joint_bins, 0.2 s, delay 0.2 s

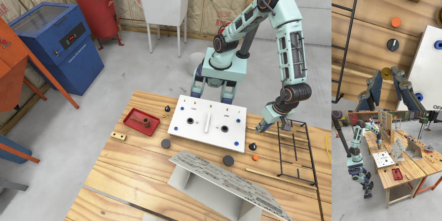R joints -37 29 -7 101 4 51 -2, 452 256 967, 0 -1 -100, 51 -86 0, 24. Torso joints 371. Base. Camera 940 -48 1717, -52 -22 -82, -29 95 -6

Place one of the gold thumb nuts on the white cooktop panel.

141 117 143 143 119 124 63 38 128 128 128 128
